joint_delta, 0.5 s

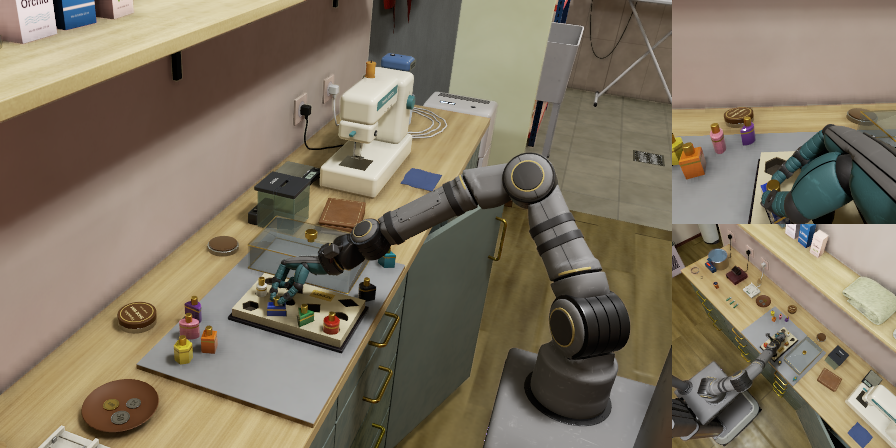R joints 51 45 53 102 33 1 -17, 620 21 75, 27 66 -71, 92 -38 -1, 3, tips 13 27 104, 13 48 105, 5 37 55. Torso joints 521. Base. Camera 159 1012 845, 29 -83 -48, -93 -36 6

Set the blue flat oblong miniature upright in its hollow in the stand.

R483483492508516477517505t500496500i500504500m500500500 B500500500
